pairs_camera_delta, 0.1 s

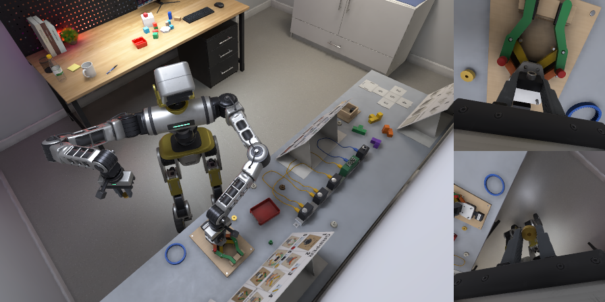R -386 163 1119, 5 63 78, -100 0 6, 25. L -32 378 1295, 4 64 77, -72 55 -42, 39. Base. Camera 1303, -5 -63 -78

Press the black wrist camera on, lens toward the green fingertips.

R: position x=+0 y=+1 z=+0 rotation rx=+0.1 ry=+0.0 rz=+0.0 grip=-25 | L: position x=+0 y=+6 z=+7 rotation rx=+0.0 ry=+0.0 rz=+0.1 grip=-10 | base forward=+0 left=+0 turn_left=+0.0
